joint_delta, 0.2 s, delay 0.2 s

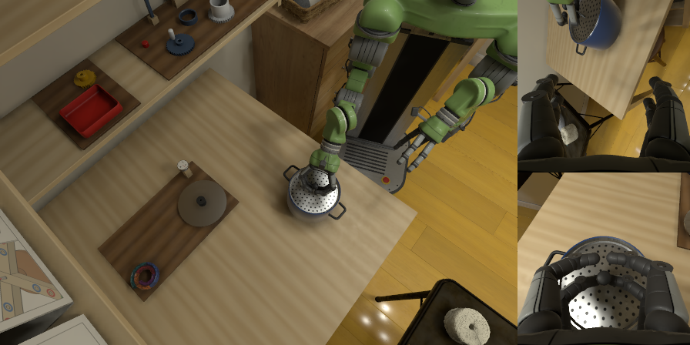R joints 5 -28 87 80 38 -115 128, 569 -246 135, 70 -7 -71, -9 -100 1, 7, tips 18 -12 130, 18 11 131, -18 12 131, -18 -11 131. L joints -31 -37 88 109 120 152 137, 392 -3 198, 58 -41 -70, -75 6 -66, 126, tips 18 74 147, 18 -74 147, -18 -74 147, -18 74 147. Torso joints 448. Base. Camera 949 -269 1079, -38 -16 -91, -31 95 -4

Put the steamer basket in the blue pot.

R499461423545449602450501t500500500i500500500m500499499r500501499 L500500499501500500500500 B500500500
